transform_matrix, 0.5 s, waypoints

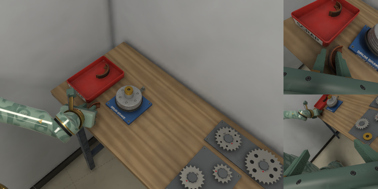R 392 -57 1081, 16 77 -62, 87 -41 -29, 110. L 469 479 842, 60 47 -65, 62 -79 0, 24. Camera 279 -40 1673, 37 44 -82, 79 -61 3
right matrix: 0.475 0.866 0.157 0.392 0.489 -0.408 0.771 -0.057 0.732 -0.290 -0.617 1.081; gripper: 0.110
left matrix: 0.514 0.617 0.596 0.469 0.401 -0.787 0.468 0.479 0.758 -0.001 -0.652 0.842; gripper: 0.024

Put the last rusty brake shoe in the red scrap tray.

right matrix: 0.475 0.866 0.157 0.392 0.489 -0.407 0.772 -0.057 0.732 -0.290 -0.617 1.081
left matrix: 0.514 0.617 0.596 0.470 0.401 -0.787 0.468 0.479 0.758 -0.001 -0.652 0.842; gripper: 0.000
